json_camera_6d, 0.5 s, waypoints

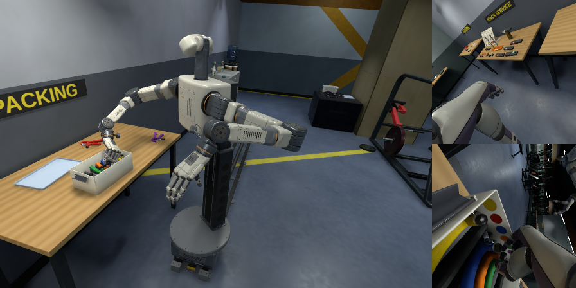R -589 110 1207, -32 94 -15, 92 26 -30, 11, tips 15 28 124, 15 65 125, 6 42 71, -10 41 64, -21 39 57. L -101 152 732, -7 90 43, 76 -23 61, 96, tips 15 12 123, 21 -106 124, 4 -106 125, -13 -107 122, -28 -104 102. Base. Camera 767, 7 -90 -44
{"right": {"position": [-0.589, 0.110, 1.207], "rotation": [0.237, 0.235, 0.943, 0.918, 0.263, -0.296], "gripper": 0.011, "thumb": [0.015, 0.028, 0.124], "index": [0.015, 0.065, 0.125], "middle": [0.006, 0.042, 0.071], "ring": [-0.010, 0.041, 0.064], "little": [-0.021, 0.039, 0.057]}, "left": {"position": [-0.101, 0.152, 0.732], "rotation": [-0.647, -0.371, 0.666, 0.759, -0.234, 0.607], "gripper": 0.096, "thumb": [0.015, 0.012, 0.123], "index": [0.021, -0.106, 0.124], "middle": [0.004, -0.106, 0.125], "ring": [-0.013, -0.107, 0.122], "little": [-0.028, -0.104, 0.102]}, "base": [0.000, 0.000, 0.000]}

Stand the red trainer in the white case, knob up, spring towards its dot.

{"right": {"position": [-0.631, 0.063, 1.177], "rotation": [0.401, 0.262, 0.878, 0.815, 0.336, -0.472], "gripper": 0.012, "thumb": [0.015, 0.026, 0.124], "index": [0.015, 0.067, 0.125], "middle": [0.006, 0.042, 0.073], "ring": [-0.010, 0.041, 0.066], "little": [-0.021, 0.039, 0.059]}, "left": {"position": [-0.101, 0.152, 0.732], "rotation": [-0.647, -0.371, 0.666, 0.759, -0.234, 0.607], "gripper": 0.096, "thumb": [0.015, 0.012, 0.123], "index": [0.021, -0.106, 0.124], "middle": [0.004, -0.106, 0.125], "ring": [-0.013, -0.107, 0.122], "little": [-0.028, -0.104, 0.102]}, "base": [0.000, 0.000, 0.000]}
